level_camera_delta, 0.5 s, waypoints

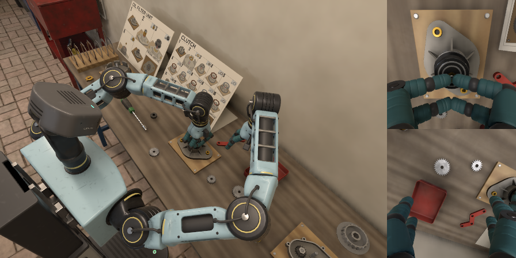R 220 670 477, 0 100 0, -88 0 48, 112, tips 19 -66 131, 19 66 131, -19 66 131, -19 -66 131. L 55 783 585, 0 100 0, 80 0 60, 0, tips 19 9 108, 19 -8 108, -19 -5 107, -19 5 107. Base. Camera 850, 4 76 65, 100 -5 0

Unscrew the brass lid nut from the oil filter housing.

R500500500500500500500t500500500i500500500m500500500r500500500 L506500522500345499499t500493495i500512492m500509493r500491493 B500500500
